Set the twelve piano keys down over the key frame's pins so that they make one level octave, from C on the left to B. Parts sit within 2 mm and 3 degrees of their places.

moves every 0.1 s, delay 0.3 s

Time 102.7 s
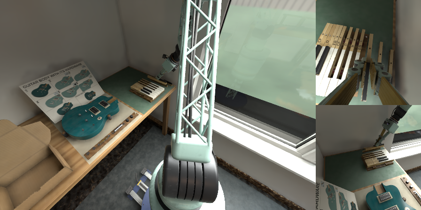C546 R501655483453582533558500582009e533488390

R472505483499501501500
R481509489
R486513492
R494512496
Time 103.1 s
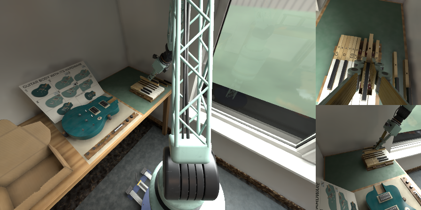C546 R484652474455582535560499580009e522481383

R498509499
R500505499
hold
hold
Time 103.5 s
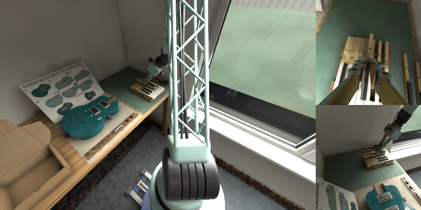C546 R478657470455582535561500579009e517483385

hold
hold
hold
R500501500501501499500
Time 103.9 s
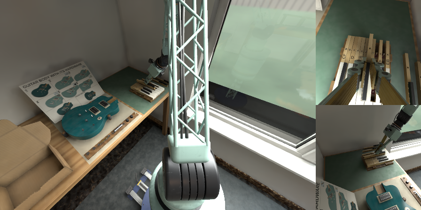C546 R478658470455582535561500580009e518484386

R500502500
R500502500
R500503500
R500503500
R500504501
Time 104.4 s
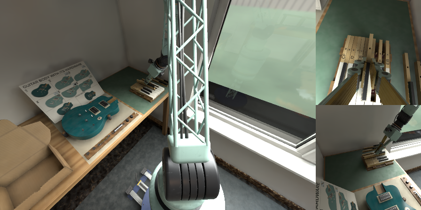C546 R478658470455582535561499579009e517484386

R500504500
R500504500
R500504500
R500505500
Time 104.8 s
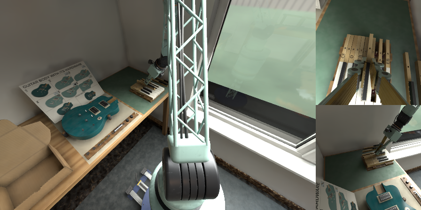C546 R478660470456582536561499579009e517485387

R500506500
R500505500
R500505500
R500505500
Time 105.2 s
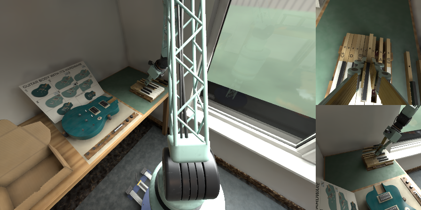C546 R478662470456582536561499579009e517486388

R500505500
R500504500
hold
hold
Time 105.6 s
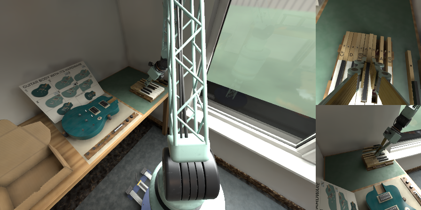C546 R478664470456582536561499579009e517488390

hold
R500500500500500500510
R500500500500500500504
R500498500
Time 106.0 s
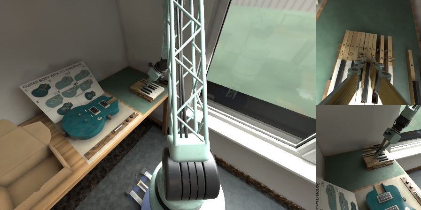C546 R478665470456582536561499579009e517488391

R500492500
R502485502500500500504
R513481511
R526482522
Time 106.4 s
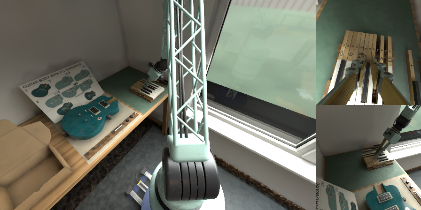C546 R478665470456582536561499579014e517488390

R536489531
R538496534500499501500
R539502535
R538505533
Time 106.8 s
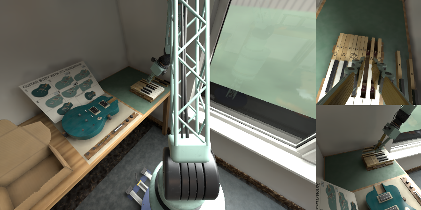C546 R485657476456582536561499579020e520485387

R531510529501501501500
R523514522
R513514513
R505510505
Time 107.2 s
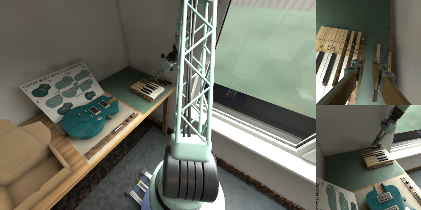C546 R502658491454582534560500580020e532491393

R501505501
R500502500
hold
hold
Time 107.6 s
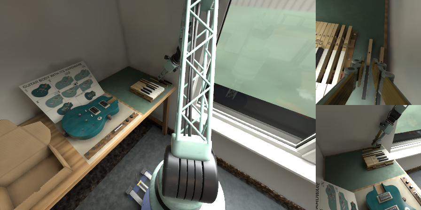C546 R507663495454582534560501580020e537498398

R500505500
R500511500
R500514500
R500512500
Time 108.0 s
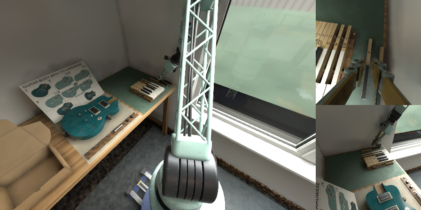C546 R507664495454582535561500579020e537498399

R500510500
R500509500
R500506500
hold
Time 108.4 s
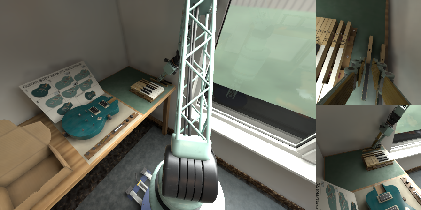C546 R507669495454582535561500579020e537501401

R500500500
R500499500500500500479
hold
R500500500
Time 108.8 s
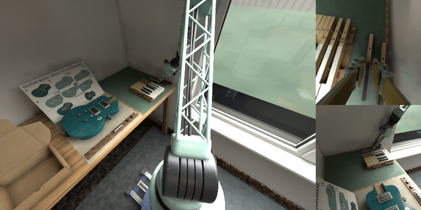C546 R507671495454582535561500579020e537503402

hold
hold
hold
hold
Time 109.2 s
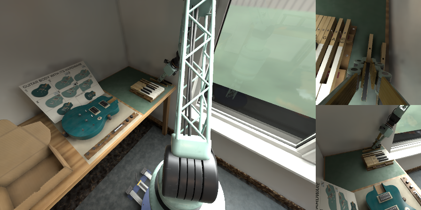C546 R507671495454582535561500579010e537503402

hold
R500492500
R500482499
R497468496
R491459493
R480462484
R469474475
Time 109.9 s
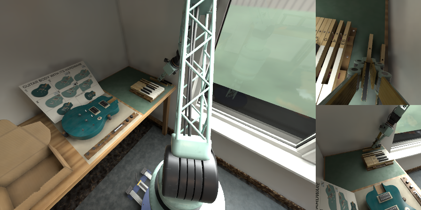C546 R507668495454581536561500579009e537500400

R463489471
R463496470
R468502475
R474505480
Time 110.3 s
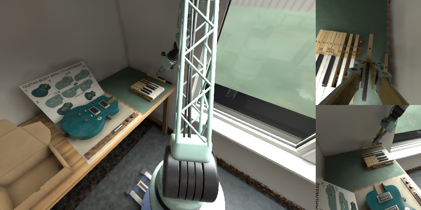C546 R499653489455582536561499579009e531488390

R482510485
R489513490
R495512495
R498509499
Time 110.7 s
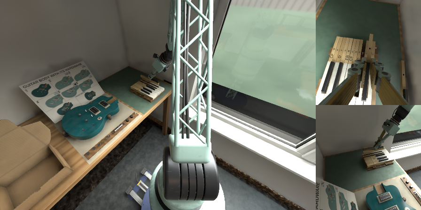C546 R485653478455582536562499579009e522483385

R500505500
hold
hold
hold
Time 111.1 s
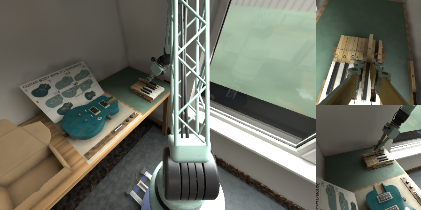C546 R482658475454582535561500579009e520485388

hold
R500501500
R500502500500500499500
hold
R500501500
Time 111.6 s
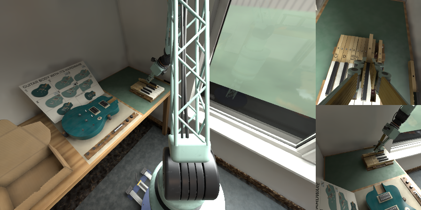C546 R482658475454582535561500579009e521486388

R500502500
R499504500
R499505500
R500505500
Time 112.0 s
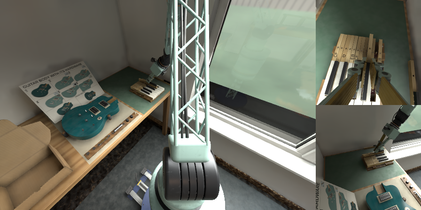C546 R482659475455582535561499579009e520486388

R500505500
R500505500
R500505500
R500505500
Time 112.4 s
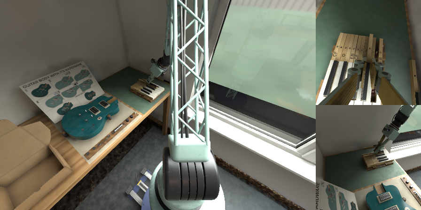C546 R482660475455582535561499579009e520487389

R500505500
R500505500
R500505499
R500504500
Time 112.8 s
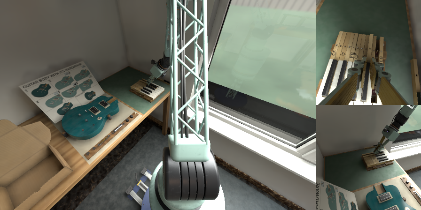C546 R482663475455582535561500579009e520489391

R500502500
hold
hold
R500501500500500500510
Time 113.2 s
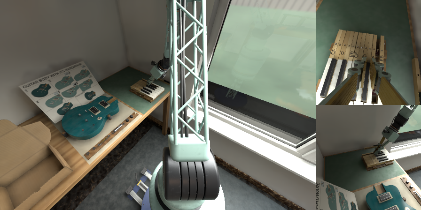C546 R482665475455582535561499579009e520490392

R500501500500500500504
R500496500
R500487500
R510481506501500499506
R526480516503501498500
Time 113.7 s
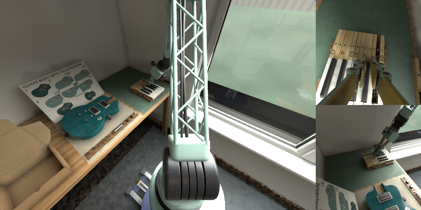C546 R482665475455582535561499579013e520490393

R539486525504501497500
R545494529505501497500
R547500531505502496500
R547503531506502496500
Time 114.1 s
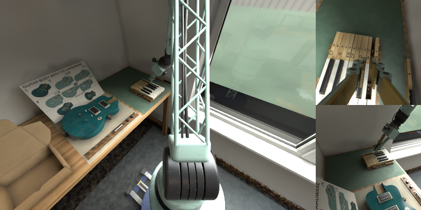C546 R485659477456582537561497579013e523486389

R542506528506502496500
R536512524505503496500
R524514516504502497500
R513513509
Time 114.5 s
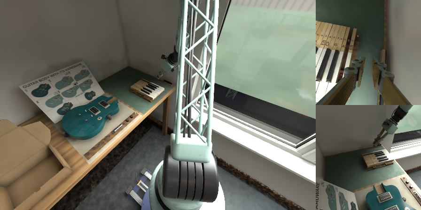C546 R507657491461581543562489578020e533489391

R505509503
R500504501
R499501500501501499500
hold
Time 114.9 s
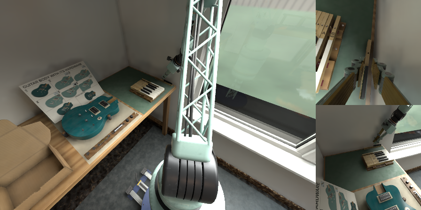C546 R518663498464580547562483576020e539495395

hold
hold
R500505500
R500510500
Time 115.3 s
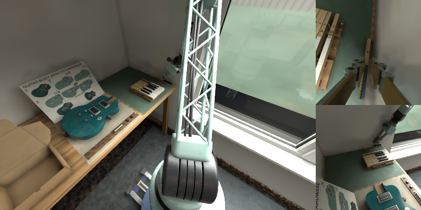C546 R518664498465580548563482576020e539495396

R500513501
R500512500
R500511500
R500509500
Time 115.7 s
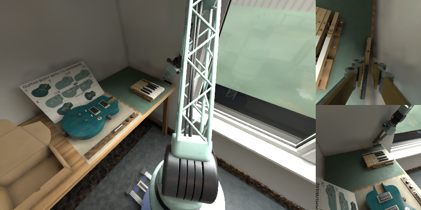C546 R518665498465580548563482576020e539497397

R500504500
hold
hold
R500500500500500500480
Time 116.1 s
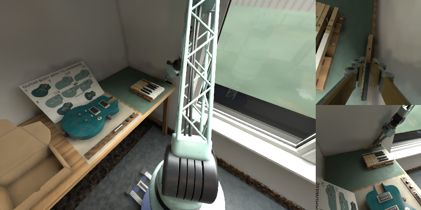C546 R518671498465580548563482576020e539500400

hold
hold
hold
hold
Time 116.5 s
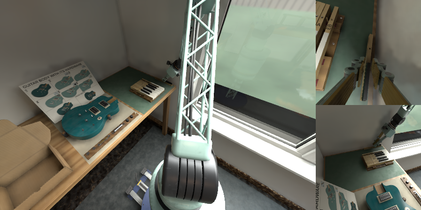C546 R518671498465580548563482576019e539500400

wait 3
R500494500
R500485500
R498471498
R494463496499500500500
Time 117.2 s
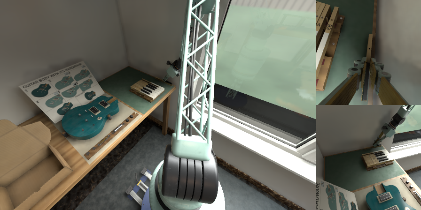C546 R518671498465580548563482576009e539500400

R482463490498499501500
R470471483497499502500
R461484478496499503500
R458494477496498503500
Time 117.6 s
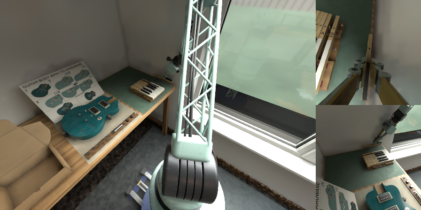C546 R517660498465580549563482575009e538492394

R460500478496498504500
R464501480496498504500
R470504483496498503500
R476507487497498503500
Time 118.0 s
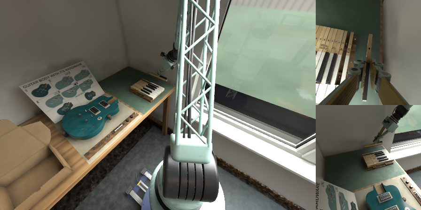C546 R504651491463581546563486576009e529484386

R483510490
R489513493499499502500
R495513497
R499509499
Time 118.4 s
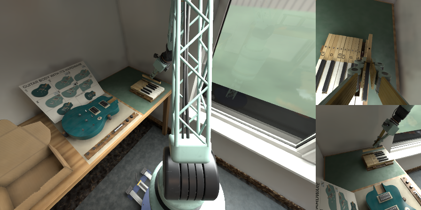C546 R489653482459582541562492578009e522483385

hold
R501501500
hold
hold
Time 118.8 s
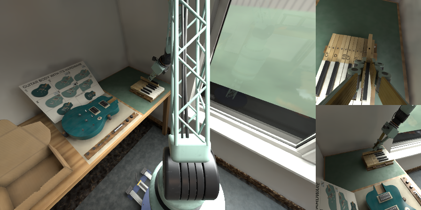C546 R486657480457581540562494578009e521486388

hold
R500500500499501500500
R500501500499501499500
R500502500
R500502500
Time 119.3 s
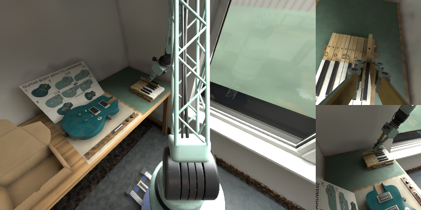C546 R486658480457581540562494578009e521486389

R500502500
R499503499
R499504500
R500505500
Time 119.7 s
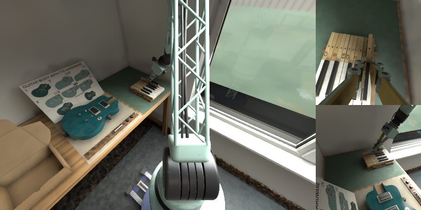C546 R486658480458582539562494578009e521486389

R500505500
R500505500
R500505500
R500505500
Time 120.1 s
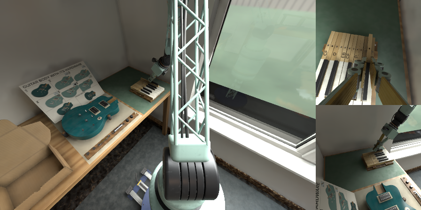C546 R486660480458582539562494578009e521487390

R500505500
R500505500
R500505500
R500505500
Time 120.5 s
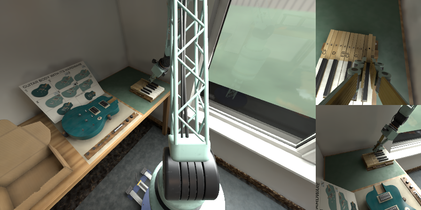C546 R486663480458582539562495578009e521489391

hold
hold
hold
R500501500500500500510
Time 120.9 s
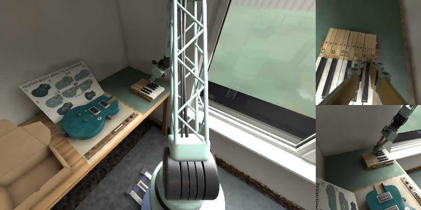C546 R486665480458582539562495578009e521490393

R500501500500500500504
R500497500
R500491500
R502481498
R504469497
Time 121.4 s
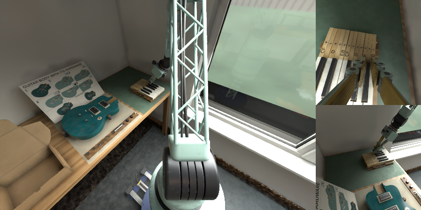C546 R486665480458582539562494578016e521491393

R506460494500500500537
R508459492
R509465492
R508470493
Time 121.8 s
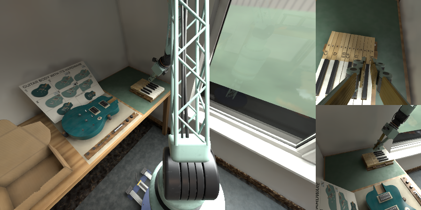C546 R486657479458582540562494578013e521485387

R505479495
R503487497
R502494499
hold
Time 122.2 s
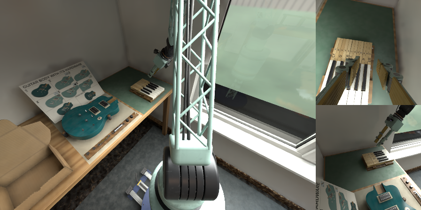C546 R490641476458582540563494578050e523475375

R500499500
hold
hold
hold
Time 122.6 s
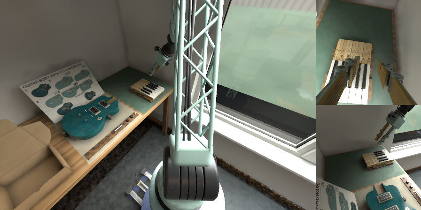C546 R491637475458582540563494578050e524472372

hold
hold
hold
hold
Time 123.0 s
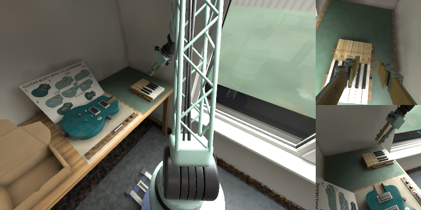C546 R491637475458582539562494578050e524472372

hold
hold
hold
hold
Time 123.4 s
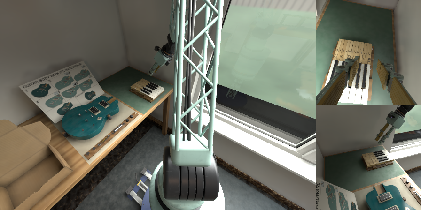C546 R491637475458582539562494578050e524472372

done
